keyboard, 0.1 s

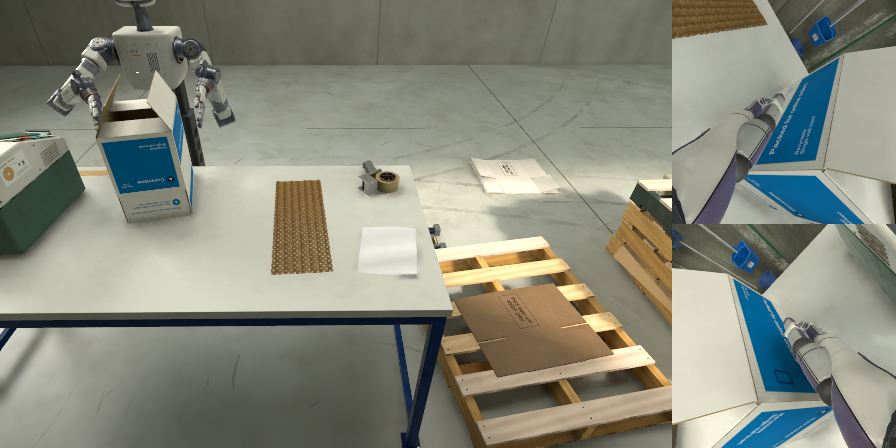R -882 680 1617, 97 21 -13, -21 46 -86, 29, tips 55 104 74, 27 143 96, 5 153 102, -18 145 97, -40 122 87. L -644 680 1698, -79 21 -58, -60 -46 66, 30, tips 55 -104 74, 27 -143 96, 5 -154 102, -18 -145 97, -40 -122 87. Base. Camera 1892, 0 60 80, 100 0 0

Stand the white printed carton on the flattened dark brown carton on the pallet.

R> d5 f3 s9 x1 L> a2 f3 s13
